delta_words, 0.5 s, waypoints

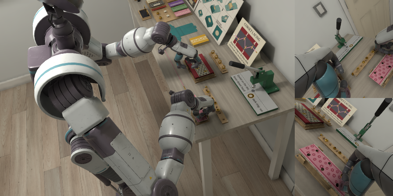R 74 1264 1021, 3 100 0, 86 -2 51, 0, tips 24 49 134, 28 66 135, 8 54 93. L 25 1136 1245, 1 100 0, -100 1 9, 11, tips 25 -36 133, 26 -80 135, 8 -54 93. Base. Camera 1293, -12 72 68, 99 17 0

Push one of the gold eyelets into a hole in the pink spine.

R left 1 down 13 tipaway 0t501505497i501494497m500499493 L right 0 close 1t500500499i500500500m500500500 B500500500
